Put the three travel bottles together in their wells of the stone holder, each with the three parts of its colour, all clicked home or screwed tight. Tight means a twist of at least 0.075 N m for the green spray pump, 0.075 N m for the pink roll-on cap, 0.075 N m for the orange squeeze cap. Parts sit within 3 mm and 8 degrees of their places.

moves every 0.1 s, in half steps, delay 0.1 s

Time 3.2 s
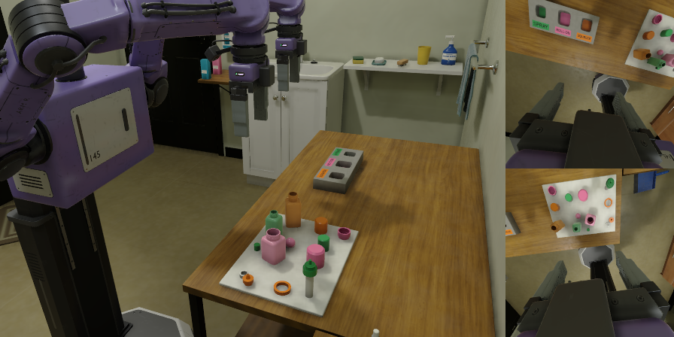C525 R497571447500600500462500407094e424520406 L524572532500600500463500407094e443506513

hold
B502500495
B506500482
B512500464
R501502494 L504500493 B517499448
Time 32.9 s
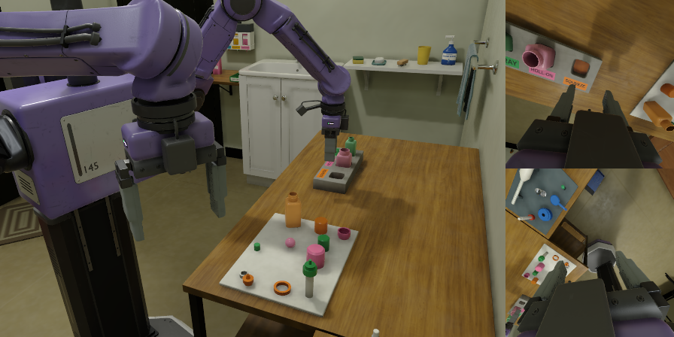C525 R474571358500600500411500455094e392522374 L551623520500600501476501403054e493512506

L406488360499470502500
L405488359499470502500
L406490357499472502497
L409492364499472502500e405496429
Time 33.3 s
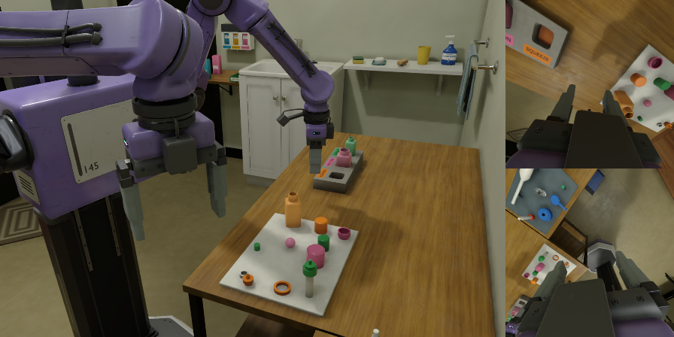C525 R474571358500600500411500455094e392522374 L536621497500600501492501400052e479507492

L417494374499474502500e410502439
L434498400497480501500e435502464
L454502428497486501500e462498489
L472502460e486496503
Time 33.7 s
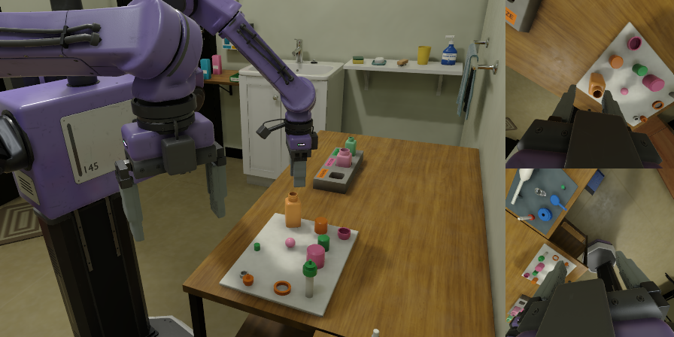C525 R474571358500600500411500455094e392522374 L524620478501600501506501400051e464507481

hold
hold
L499500497
hold
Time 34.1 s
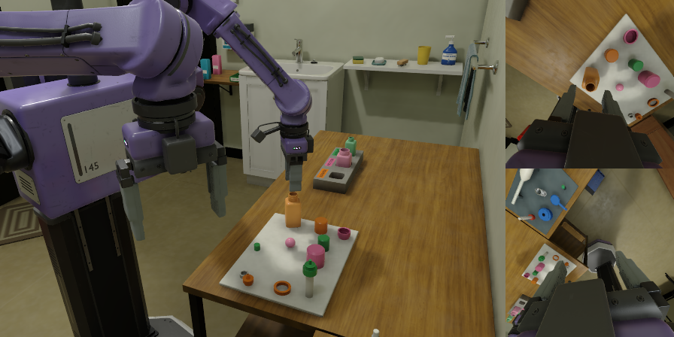C525 R474571359500600500411500455094e392522374 L521620475500600500508500400051e462506481

hold
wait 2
L501512498500504500500
L501528498500506500500
L501552498500506500500
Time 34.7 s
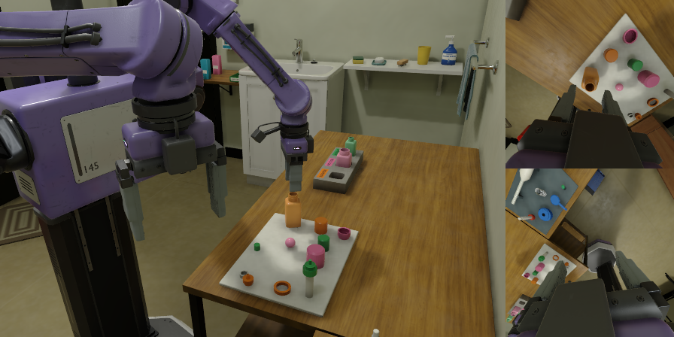C525 R474571358500600500411500455094e392522374 L521620474500600500508500400051e462506481

L501570498
L500572500
L500562500
L500546500
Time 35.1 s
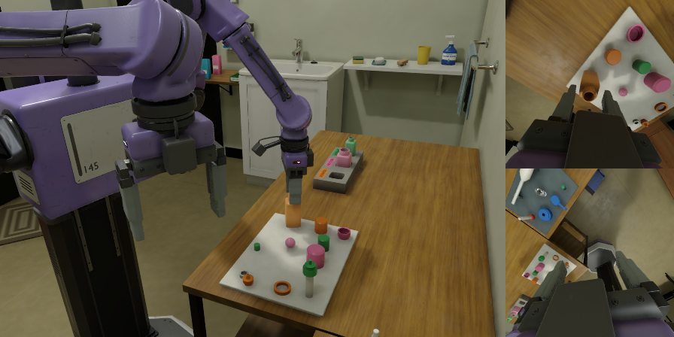C525 R474571358500600500411500455094e392522374 L521630474500600500505500400051e470509479

L498532499
L497518501
hold
hold
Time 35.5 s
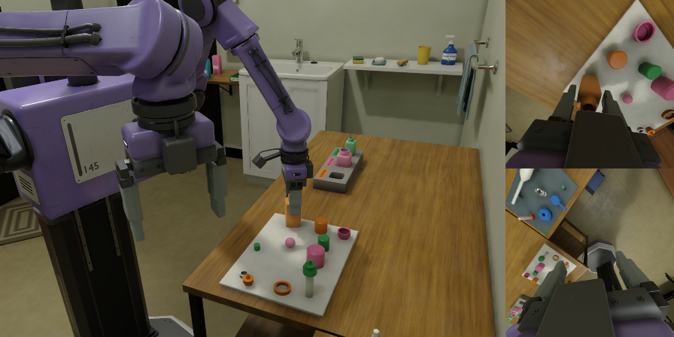C525 R474571358500600500411500455094e392522374 L521637474500600500505500400051e475512478

L500500500
L500500500500500500485
hold
hold
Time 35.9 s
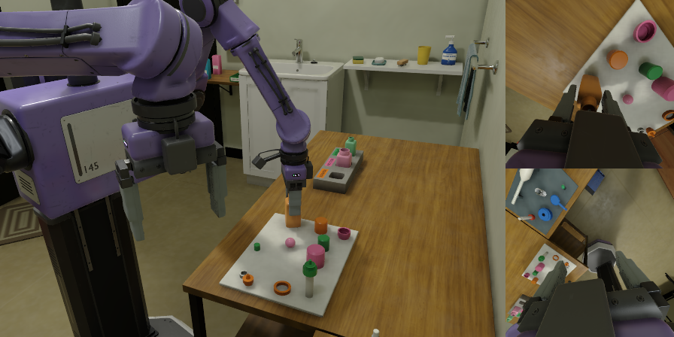C525 R474571358500600500411500455094e392522374 L521637474500600500505500400038e476512478

hold
L500500500500500500496
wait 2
L501490503
L507478509500502500500
L523468532500508500500
L543464561500516500500
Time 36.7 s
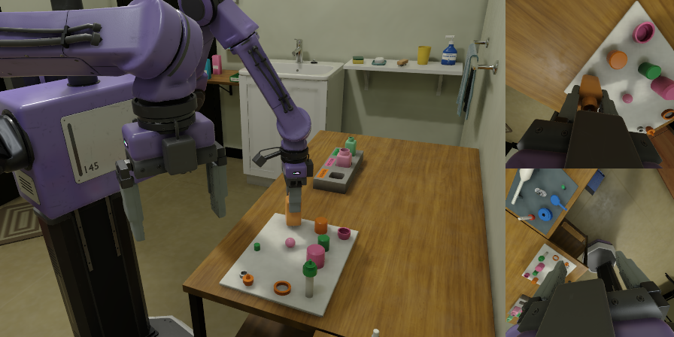C525 R474571358500600500411500455094e392522374 L522635475500600500504500400039e475511479

L566464593500524500500
L584466618500530500500e547492565
L592470630502534501500
L595474638503534499500
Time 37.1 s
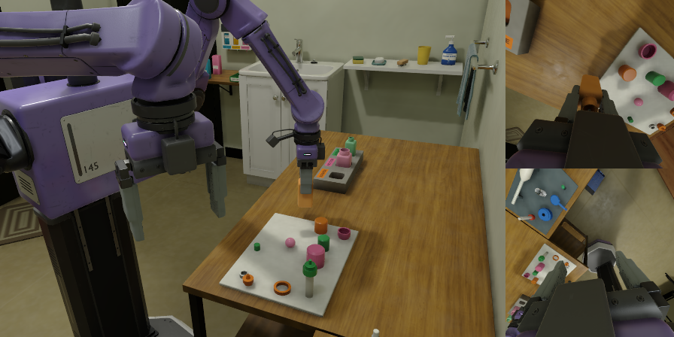C525 R474571358500600500411500455094e392522374 L533629489500600499491499400039e479508488

L596478639503534499500
L597482642501534498500
L596484636501534498500
L587488627501532498500
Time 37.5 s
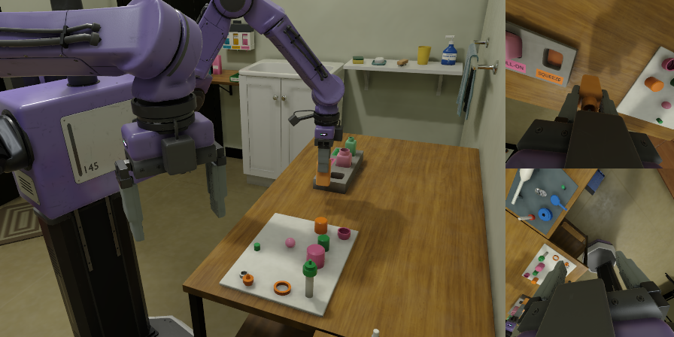C525 R474571358500600500411500455094e392522374 L548625512499600499472499404039e489510501

L568494601503526499500
L548498571503518499500
L528500540
hold
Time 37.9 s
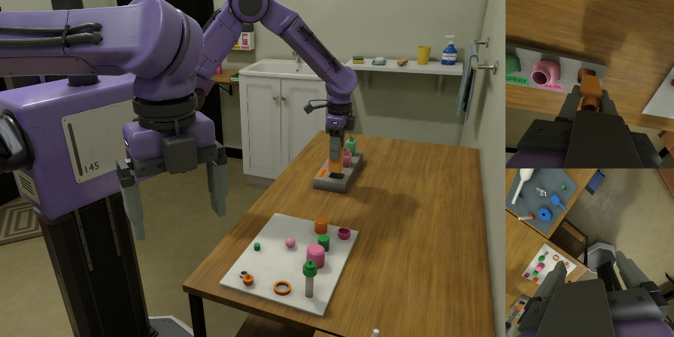C525 R474571359500600500411500455094e392522374 L559624528499600500458500409039e497514513

hold
hold
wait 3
L501512498
L500522496
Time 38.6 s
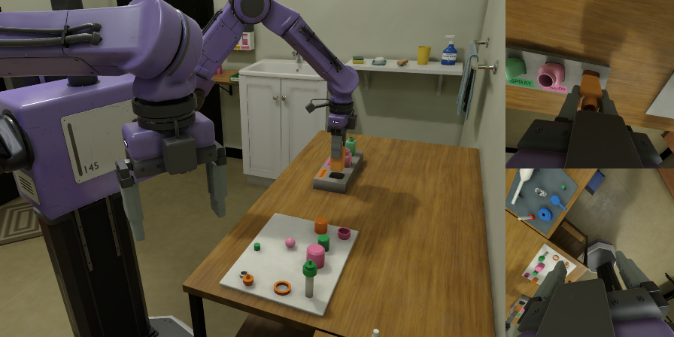C525 R474571358500600500411500455094e392522374 L560624529500600500458500409039e498515515

L500530496
L501532498
L501534498
L500534500
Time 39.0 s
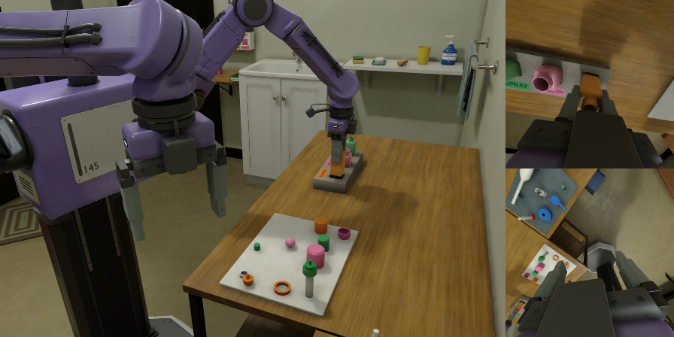C525 R474571358500600500411500455094e392522374 L560629529500600500458500409039e500517515

L500534500
L500530500
L500520500
hold
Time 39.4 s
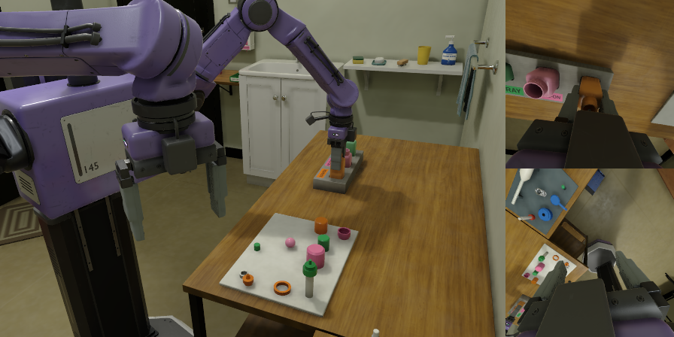C525 R474571358500600500411500455094e392522374 L560634529500600500458500409039e503520515

hold
hold
L500502500500500500510
hold
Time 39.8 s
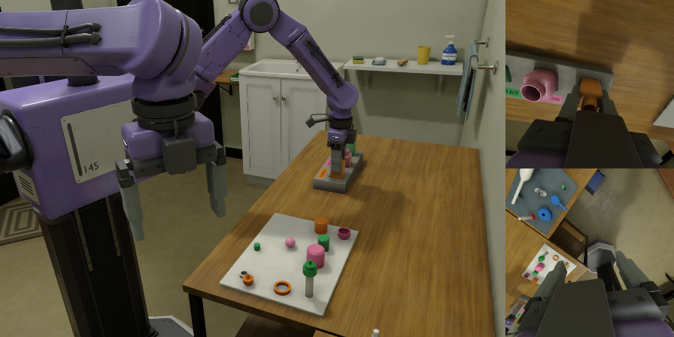C525 R474571358500600500411500455094e392522374 L560635529500600500458500409039e503520515

hold
hold
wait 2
L500484500
L500466500
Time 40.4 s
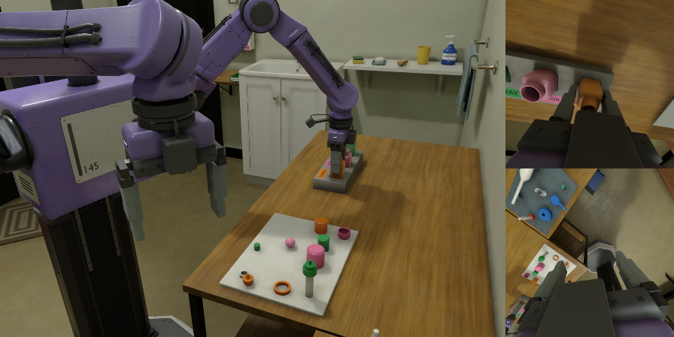C525 R474571358500600500411500455094e392522374 L560635529500600500458500409049e503520515

L498442499
L498428496
L492434481500496500500
L486452461500490500500
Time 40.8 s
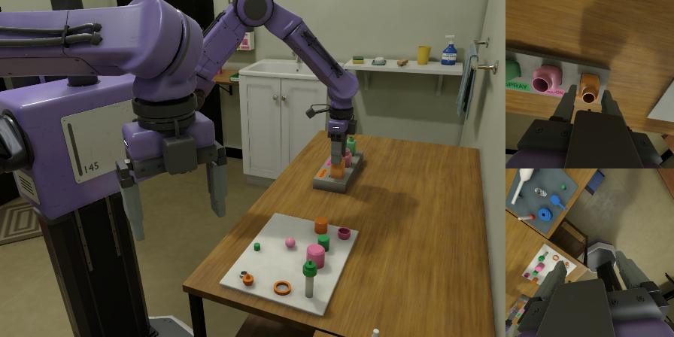C525 R474571359500600500411500455094e392522374 L560625528500600500458500409049e498515514

L476470423500484500500e468476441
L468478390500478500500
L458482363499472502500
L454486351499468502500
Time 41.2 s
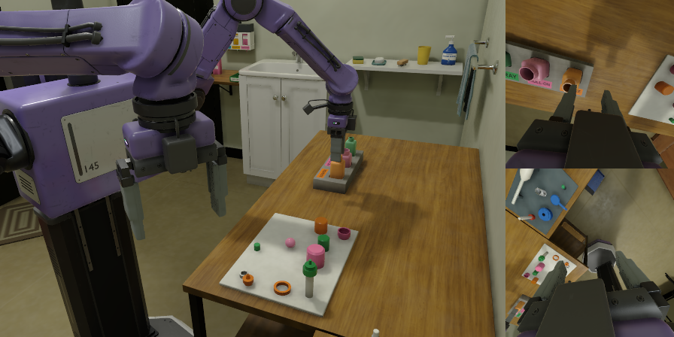C525 R474571359500600500411500455094e392522374 L557621516500600500466500406049e494512507

L450490346499468502500
L450494346500468500492
L451494345500468500500
L451496345499466502500
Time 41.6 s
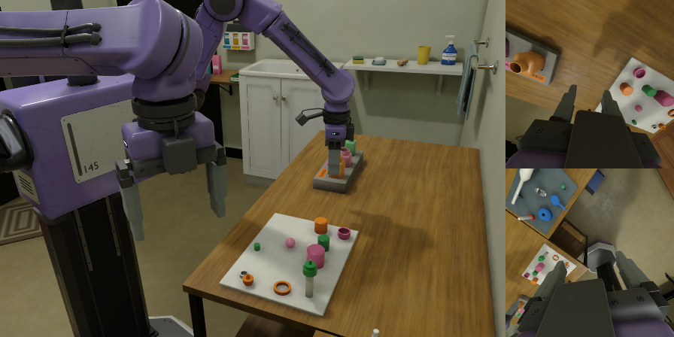C525 R474571358500600500411500455094e392522374 L549619491500600501484501401040e486510492

L452496343497466501500e444516418
L450498342497466501500e447520424
L452500343499468502500e459516448
L449500344499468502500e481510473
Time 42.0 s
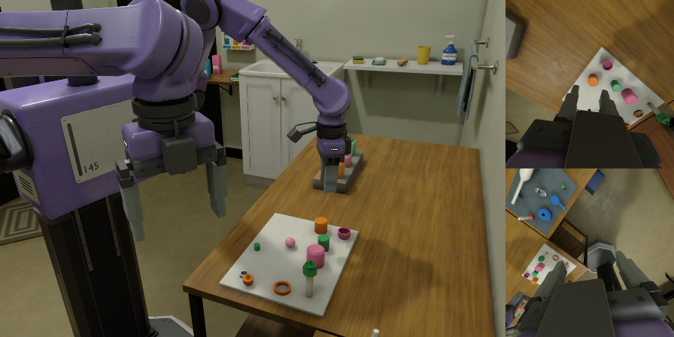C525 R474571358500600500411500455094e392522374 L540619462500600501506501400041e474513475

L452500343499468502500e499508490
L452498343498468499500e509510489
L452500343498466499500e513518482
L452500343498466499500e521526477
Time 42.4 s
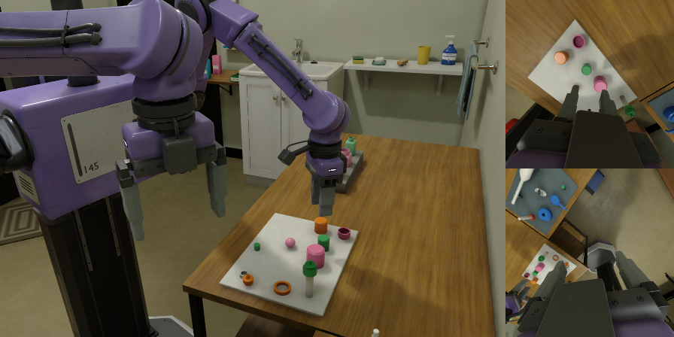C525 R474571359500600500411500455094e392522374 L532619436500600501524501403041e474515473

L454502351497468501500e524534472
L458504363497472501500e522540467
L469506395497478501500e519536472
L479506427498484499500e513528478
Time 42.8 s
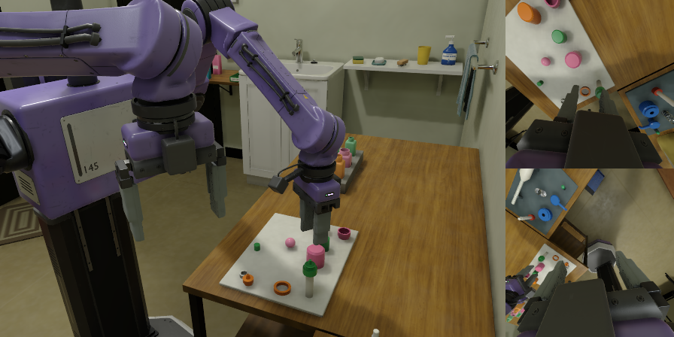C525 R474571358500600500411500455094e392522374 L525620414499600501540501408041e478521467

L489504461e507516488
Le503508495
hold
hold
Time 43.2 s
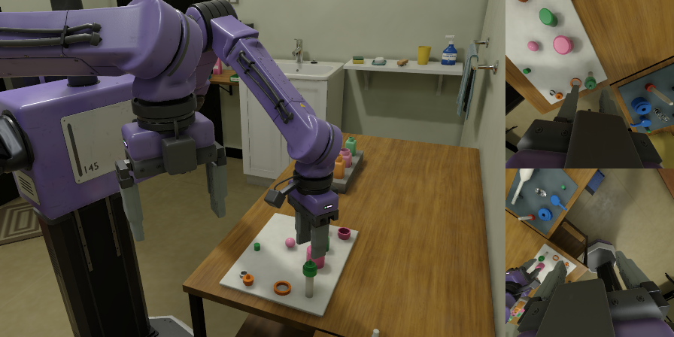C525 R474571358500600500411500455094e392522374 L523620409500600501543500410041e479523466

hold
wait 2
L501518498e513508498
L501538498e523516497
L501560498
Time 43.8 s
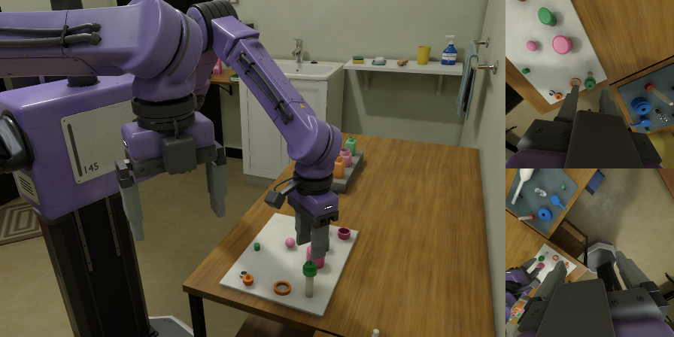C525 R474571358500600500411500455094e392522374 L523621408500600500543500410041e479523466

L501568498
L500558500
L500542500
L500524500
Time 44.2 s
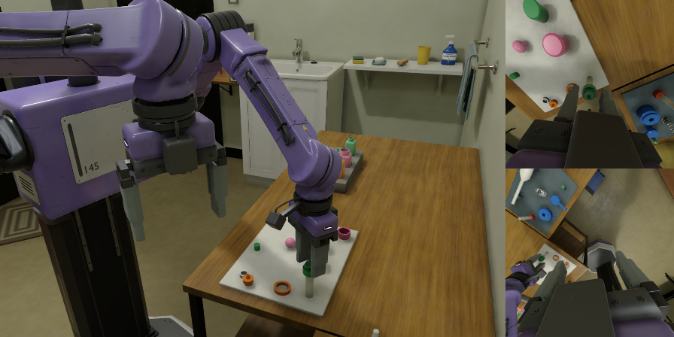C525 R474571358500600500411500455094e392522374 L524631408500600500543500410041e483528464

hold
hold
L500500500
L500498500500500500483
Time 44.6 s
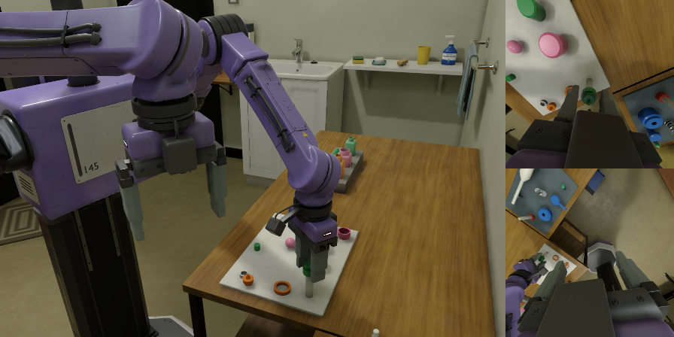C525 R474571358500600500411500455094e392522374 L524634408500600500543500410041e483530463

hold
hold
L500500500
hold
L500500500500500500495
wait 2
L500484500
L500462500
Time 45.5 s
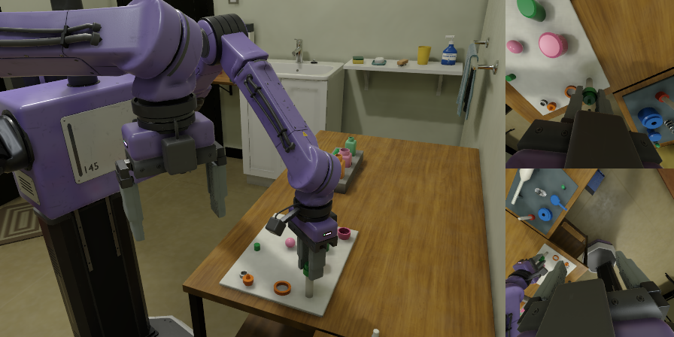C525 R474571358500600500411500455094e392522374 L524634408500600500543500410027e483530463

L500426500
L499398502
L499392502
L500406504500498500500
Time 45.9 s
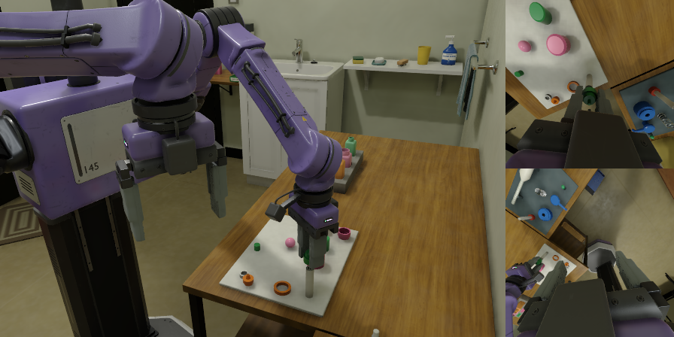C525 R474571358500600500411500455094e392522374 L524624408500600500543500410027e481525466

L506438522500492500500
L516466547499484502500
L530484583499472502500
L541488615500462500500
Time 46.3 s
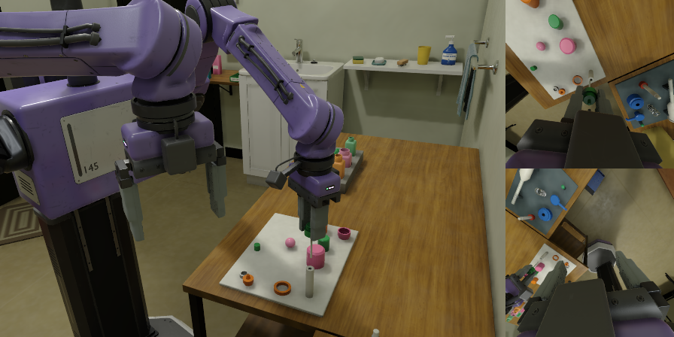C525 R474571358500600500411500455094e392522374 L524612411500600500546500411027e479519471

L549490641502454501500
L553492653502450501500
L554492656502448501500
L554494658502448501500
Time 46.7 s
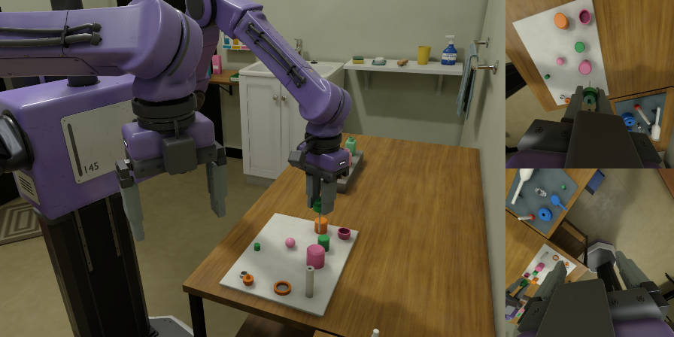C525 R474571358500600500411500455094e392522374 L532610432500600499566500425027e478512480

L554494658503448499500e506474564
L554494658501448498500
L554494658501448498500
L554494658502448501500
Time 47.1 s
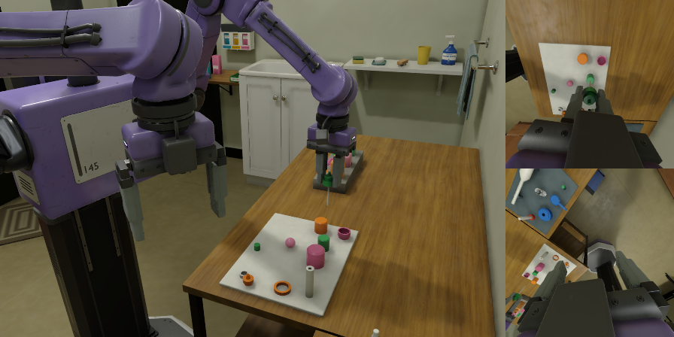C525 R474571358500600500411500455094e392522374 L542609460500600499587500451027e480507494

L556494659502448501500
L556494659503448499500
L556494659503446499500
L555494661503446499500
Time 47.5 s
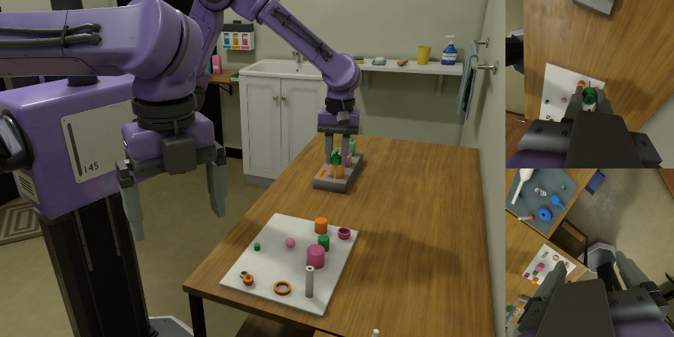C525 R474571358500600500411500455094e392522374 L550608483499600499597501475027e482506500

L555496661503448499500
L556496659503448499500e539518551
L556496659503448499500
L556496659503448499500
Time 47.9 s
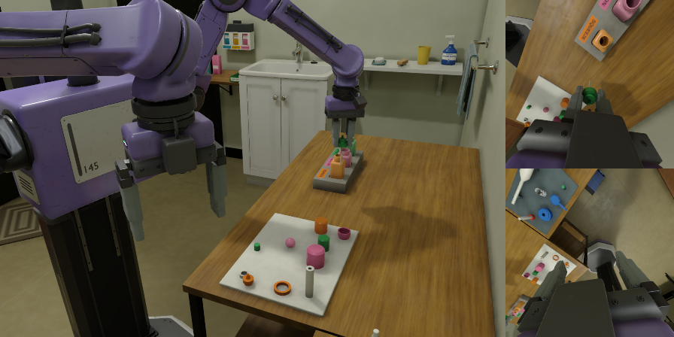C525 R474571358500600500411500455094e392522374 L558607509499600499600501505027e488508508

L557496662501448498500
L557496662501448498500
L557496662503446499500
L556496659503448499500
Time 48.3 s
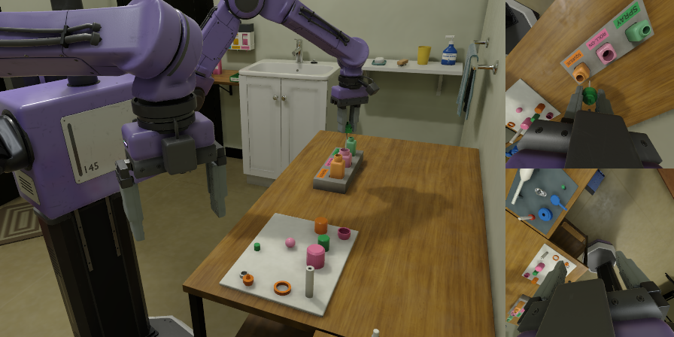C525 R474571358500600500411500455094e392522374 L569607538499600499593501538027e498515520

L552498650503450499500
L549498636503456499500
L539500607503464499500
L527500576503476499500
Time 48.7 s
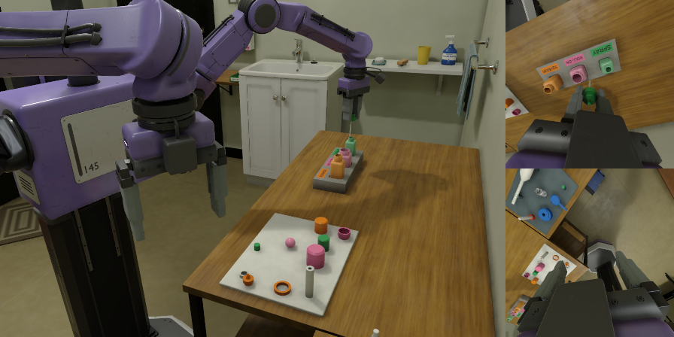C525 R474571359500600500411500455094e392522374 L577607562499600499579501562027e506526530

L515500541501486498500
L508498519501494498500
hold
L502498501
